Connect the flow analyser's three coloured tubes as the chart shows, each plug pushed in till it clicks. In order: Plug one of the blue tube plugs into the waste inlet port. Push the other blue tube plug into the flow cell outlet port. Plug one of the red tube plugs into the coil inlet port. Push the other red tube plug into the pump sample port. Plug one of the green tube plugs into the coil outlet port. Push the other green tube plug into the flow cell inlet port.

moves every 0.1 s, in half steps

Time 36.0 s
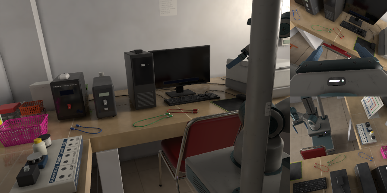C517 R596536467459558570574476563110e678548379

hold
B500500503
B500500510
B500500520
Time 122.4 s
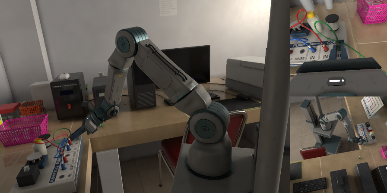C517 R405609457417553481478500598011e488506432

hold
hold
hold
hold
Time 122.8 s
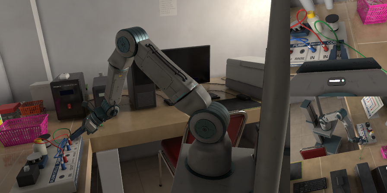C517 R405609457417553481478500598011e488506432

hold
hold
hold
hold
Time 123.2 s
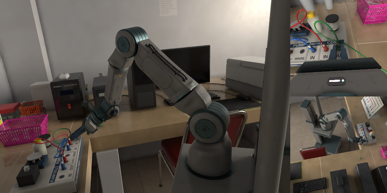C517 R405609457417553481478500598011e488506432

hold
hold
hold
hold
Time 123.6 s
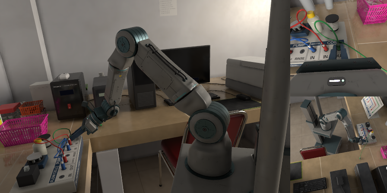C517 R405609457417553481478500598011e488506432

hold
hold
hold
hold
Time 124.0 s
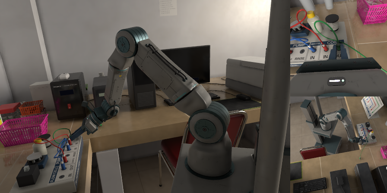C517 R405609457417553481478500598011e488506432

hold
hold
hold
R500494500501500502512
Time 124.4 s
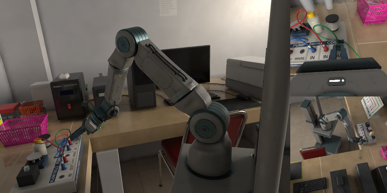C517 R405609457417553481478500598011e488506432

hold
hold
hold
R503498501
R518480505
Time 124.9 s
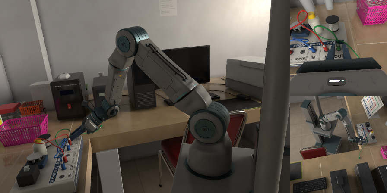C517 R405608458417553481478500598023e488505431

R531460510502500499500
R535438519507498497503
R530426528514496492500
R519420537521494488500
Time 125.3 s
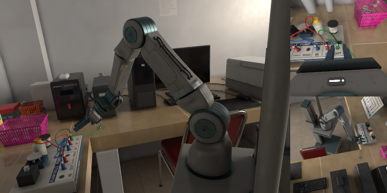C517 R412596461419556483477495597026e497497428

R513426542528490485500
R509450544532488483500
R509472544531488481500
R508490542531488481500
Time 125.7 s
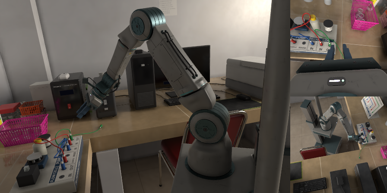C517 R414585471427568490468478592026e503492423

R508498542531488481500e486504484
R508504541530486480500
R508506541530486480500
R510508542530486480500
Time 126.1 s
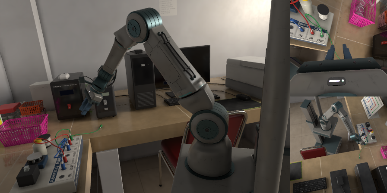C517 R416585478437578499456465583026e499493421

R512510541529486478500
R509514540529484476500
R509516540527484477500
R510514542527484477500
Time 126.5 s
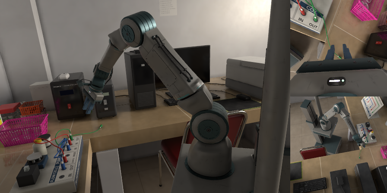C517 R418588488452587511439457567026e494496419

R510514542527484477500
R509514540524484476500
R511516539523482474500
R512514541523482474500
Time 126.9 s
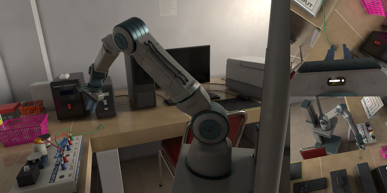C517 R420590496464591521426458553026e488501418

R512514541523482474500
R509514540522482472500
R509514540520482471500
R509512540520484471500
